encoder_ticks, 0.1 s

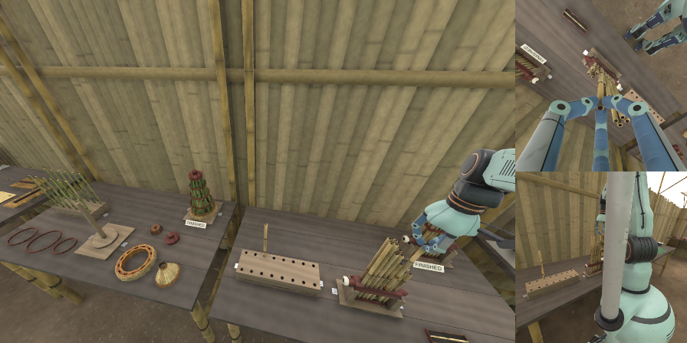R joints 24 13 96 3 66 -127, 431 -188 413, 0 0 -100, -21 98 0, 6, tips 0 -12 146, 9 5 146, -9 5 146. Torso joints 303. Base. Head 11 34. Camera 58 227 854, 82 16 -56, 19 -98 0
2322,2197,3140,2077,2794,604,6,0,-12,146,9,5,146,-9,5,146,303,0,0,2048,2172,2433

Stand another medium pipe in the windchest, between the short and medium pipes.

2308,2221,3108,2070,2799,621,7,0,5,136,-13,-8,129,13,-8,129,303,0,0,2048,2172,2433
